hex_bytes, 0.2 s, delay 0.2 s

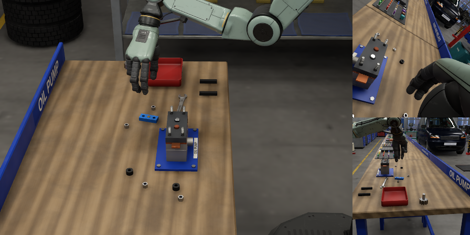R -101 894 1536, -1 100 1, -37 0 -93, 67, tips 20 13 149, 31 99 150, 9 99 150, -13 48 80. Base. Camera 1859, -1 56 83, 100 2 0

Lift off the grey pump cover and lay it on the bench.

9718BA8087FF80FAD4699800800800800800800800800800800800800800800800
